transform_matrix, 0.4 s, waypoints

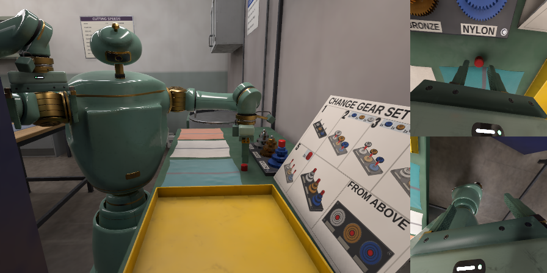R 331 -245 220, 0 0 -100, 0 -100 0, 110. L 501 294 49, 0 1 -100, 73 -69 -1, 42. Base. Camera 1017 -241 322, -79 56 -26, 58 81 -1
right matrix: 1.000 0.000 -0.001 0.331 0.000 -1.000 0.000 -0.245 -0.001 0.000 -1.000 0.220; gripper: 0.110
left matrix: 0.687 0.726 -0.004 0.501 0.726 -0.687 0.007 0.294 0.002 -0.008 -1.000 0.049; gripper: 0.042
base: 0.000 0.000 0.000

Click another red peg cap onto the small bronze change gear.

right matrix: 1.000 0.000 -0.001 0.331 0.000 -1.000 0.000 -0.244 -0.001 0.000 -1.000 0.220
left matrix: 0.688 0.726 -0.004 0.501 0.726 -0.688 0.006 0.292 0.001 -0.007 -1.000 0.012
